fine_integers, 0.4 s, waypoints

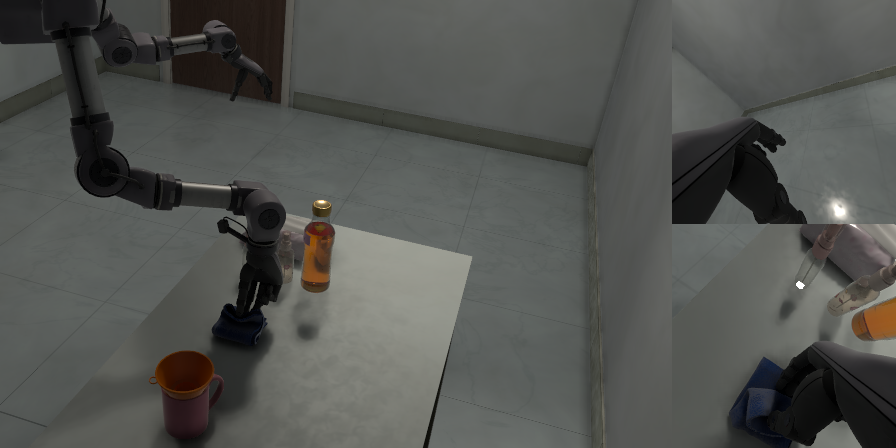R 309 -473 41, -46 -49 -74, 51 54 -67, 29, tips 15 24 124, 22 69 126, 5 69 125, -11 41 63, -27 38 58. L 594 425 161, 0 0 -100, -100 0 0, 96, tips 15 12 123, 26 -105 124, 5 -106 125, -16 -106 122, -40 -102 103. Base. Camera -48 -1606 953, 38 78 -50, 92 -39 9
30857,-47290,4069,-9966,-25211,9734,2925,1519,2448,12402,2239,6851,12564,500,6895,12457,-1147,4112,6252,-2709,3772,5804,59351,42454,16138,-22216,22212,1,9600,1501,1197,12309,2592,-10542,12444,500,-10618,12530,-1612,-10634,12168,-3972,-10202,10319,0,0,0

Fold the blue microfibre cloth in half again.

31287,-46689,5080,-10106,-25217,9624,4134,1519,1848,12502,2339,7451,12564,500,7495,12557,-1142,3986,6596,-2668,3788,5936,59342,42477,16150,-22215,22213,0,9600,1500,1194,12310,2592,-10540,12445,500,-10616,12531,-1612,-10633,12168,-3972,-10201,10319,11,14,0
